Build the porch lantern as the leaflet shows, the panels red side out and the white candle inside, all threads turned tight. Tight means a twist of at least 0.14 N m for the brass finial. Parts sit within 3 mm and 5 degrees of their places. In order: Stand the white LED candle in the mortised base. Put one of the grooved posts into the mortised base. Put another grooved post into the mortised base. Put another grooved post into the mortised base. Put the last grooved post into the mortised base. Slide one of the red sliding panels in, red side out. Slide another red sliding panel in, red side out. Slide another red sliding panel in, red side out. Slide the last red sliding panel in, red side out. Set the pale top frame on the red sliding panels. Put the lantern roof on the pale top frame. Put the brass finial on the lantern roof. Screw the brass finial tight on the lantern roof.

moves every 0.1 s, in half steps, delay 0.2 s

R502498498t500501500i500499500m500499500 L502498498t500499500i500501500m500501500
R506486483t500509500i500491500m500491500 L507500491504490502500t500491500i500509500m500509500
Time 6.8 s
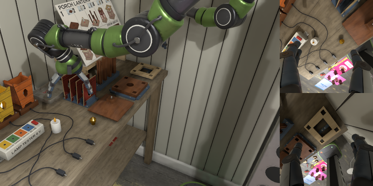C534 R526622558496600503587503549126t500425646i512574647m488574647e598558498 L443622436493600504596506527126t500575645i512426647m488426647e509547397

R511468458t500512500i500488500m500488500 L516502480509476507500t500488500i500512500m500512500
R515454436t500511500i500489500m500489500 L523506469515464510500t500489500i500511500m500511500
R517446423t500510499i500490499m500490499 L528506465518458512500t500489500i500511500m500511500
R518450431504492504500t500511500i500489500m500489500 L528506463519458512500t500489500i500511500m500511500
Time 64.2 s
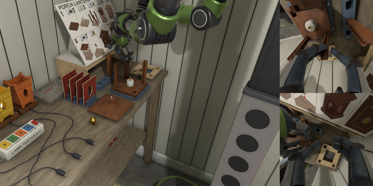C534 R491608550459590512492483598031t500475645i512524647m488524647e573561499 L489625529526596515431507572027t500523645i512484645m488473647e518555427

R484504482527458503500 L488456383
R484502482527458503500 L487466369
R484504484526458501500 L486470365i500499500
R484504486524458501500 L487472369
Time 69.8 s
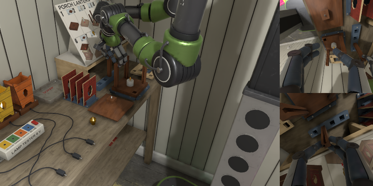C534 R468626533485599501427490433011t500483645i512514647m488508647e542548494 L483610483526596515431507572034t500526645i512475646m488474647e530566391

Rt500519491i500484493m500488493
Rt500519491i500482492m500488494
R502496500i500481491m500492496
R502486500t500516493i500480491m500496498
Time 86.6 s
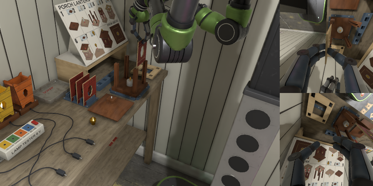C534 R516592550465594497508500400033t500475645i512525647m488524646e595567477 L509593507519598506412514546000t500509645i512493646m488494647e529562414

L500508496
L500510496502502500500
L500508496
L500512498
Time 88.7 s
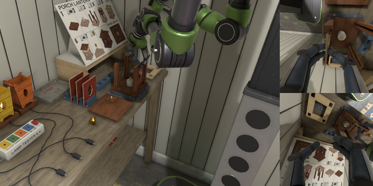C534 R516592550465594497508500400033t500475645i512525647m488524646e595567477 L509625507519598508413513547000t500509645i512493646m488494647e530563409

L502502498
hold
hold
hold
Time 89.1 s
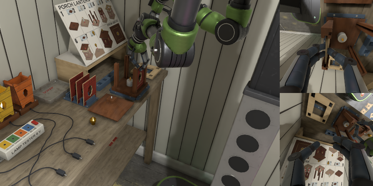C534 R516592550465594497508500400033t500475645i512525647m488524646e595566477 L509627507519598508413513547000t500509645i512493646m488494647e530563409

R512500519 Lt500493497i500506497m500507497
R522498538502502498500 Lt500500501i500501500m500501500
R526498549 L502498498t500501500i500499500m500498500
R523498546 Lt500502500i500497500m500497500
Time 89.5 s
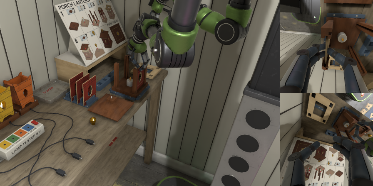C534 R517592553466594497508500400033t500475645i512525647m488524646e595566477 L509627507519598508413513547000t500510645i512492646m488493647e530563409

R516498530 Lt500503499i500496500m500496500
R510498513 L500496498t500507500i500493500m500492500
L500482496t500506500i500495500
L499464494500498498500t500503500
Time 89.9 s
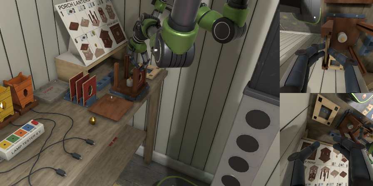C534 R520592560466594497508500400033t500475645i512525647m488524646e593566479 L509627507519598508413513547008t500513645i512488646m488488647e530563409

R502498496 L493446493502492496500t500501500
L487438493501486490500m500500499
L477454491502476484500
L469476490502468480500
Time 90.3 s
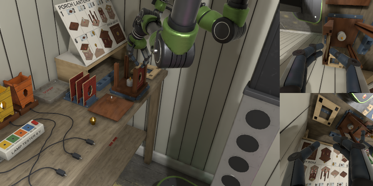C534 R521592559466594498508500400033t500475645i512525647m488524646e593566479 L508620506521597509412515544015t500517645i512485646m488484647e529563408

L462494486503460477500
L462500486503458477500
L462504484503458477500
L462504484503458477500
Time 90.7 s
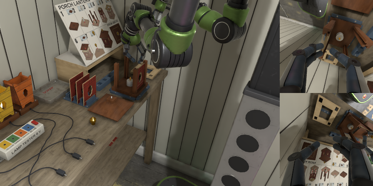C534 R521592560466594498508500400033t500475645i512525647m488524646e593566479 L502617505531594516407526525015t500517645i512485646m488484646e527563408

L462504484501458478500
L464504484502458480500
L464504484502458480500i500499500
L464504484502458480500
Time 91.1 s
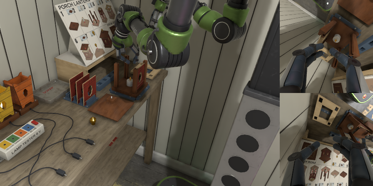C534 R521592559466594498508500400033t500475645i512525647m488524646e593566479 L496618503538589526408538502015t500517645i512485646m488484646e524563408

L462504484500456480500
L464502486500456482500
L464502486500456482500
L464504486500456482500
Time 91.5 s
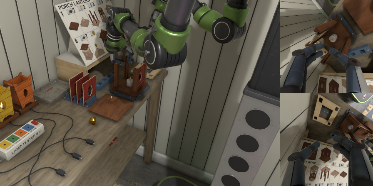C534 R521592559466594498508500400033t500475645i512525647m488524646e593566479 L490619501540584536415549479016t500517645i512484646m488484646e522563407

L464504486498456482500
L464504486498456482500
L464504484498456482500
L466504484498456482500
